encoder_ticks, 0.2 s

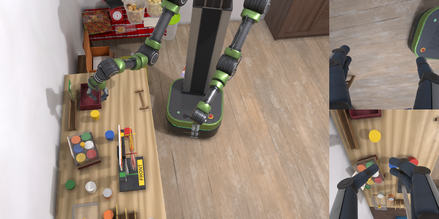R joints 27 41 84 -29 -89 -141, 633 -566 265, 7 -6 -100, -27 96 -8, 21, tips 0 -20 146, 12 18 147, -12 18 147. L joints -23 42 36 16 -114 25, 566 -19 -14, 0 0 -100, -100 0 0, 126, tips 0 75 145, 12 -74 147, -12 -74 147. Torso joints 595. Base. Camera 1525 -121 1561, -56 -5 -83, -13 99 3
2356,2513,3007,1718,1031,441,21,0,-20,146,12,18,147,-12,18,147,1783,2523,2455,2232,749,2333,126,0,75,145,12,-74,147,-12,-74,147,595,0,0,2048

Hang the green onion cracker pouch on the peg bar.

2440,2510,2974,1764,1077,392,21,0,-19,145,12,18,147,-12,18,147,1783,2523,2455,2231,749,2333,126,0,75,145,12,-74,147,-12,-74,147,595,0,0,2048
